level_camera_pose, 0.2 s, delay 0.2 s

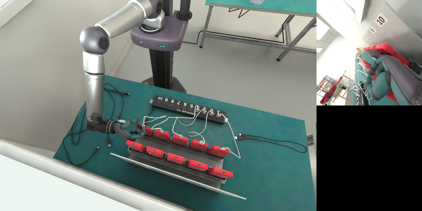R -92 598 209, 92 -1 40, 40 0 -92, 0, tips 19 37 105, 18 56 110, 7 45 63, -10 43 56, -22 41 51. Base. Camera 754, -5 89 45, 100 6 0
R477650302592499540540500408000t500500500i500500500m500500500r500500500l500500500 B500500500

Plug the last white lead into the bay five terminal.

R477648302592499540540500408000t501516490i505481485m500500501r500499500
